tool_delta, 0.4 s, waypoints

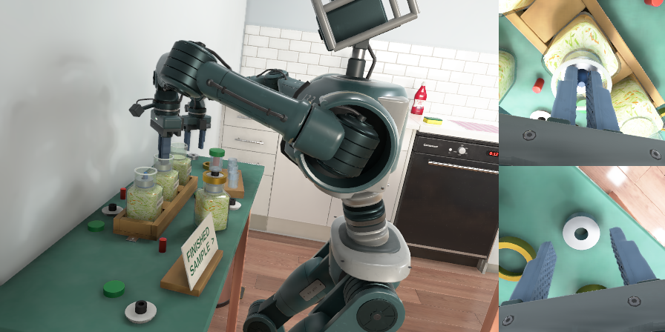R -164 437 1507, 0 100 0, 71 0 70, 55. L -190 340 1033, 0 100 0, -49 0 87, 11. Base. Camera 485, 4 31 95, 99 -11 0

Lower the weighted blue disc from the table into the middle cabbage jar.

R500500499499500500500 L501500500499501501515 B500500500
